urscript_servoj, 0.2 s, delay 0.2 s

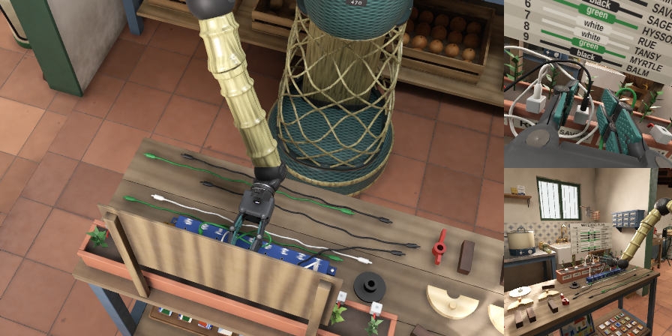R joints 113 15 22 98 5 73 153, 969 -196 944, 99 -15 -4, -15 -99 -1, 44. Torso joints 643. Base. Camera 1556 -59 2308, -51 -10 -85, -18 98 0
servoj([1.9752, 0.2566, 0.3784, 1.7070, 0.0822, 1.2686, 2.6781])
rq_move(155)
set_torso([0.643])
set_base([0.000, 0.000, 0.0000])

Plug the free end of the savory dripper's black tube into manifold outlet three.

servoj([2.0553, 0.2909, 0.4216, 1.9312, 0.2238, 1.3313, 2.6676])
set_base([0.000, 0.000, 0.0003])
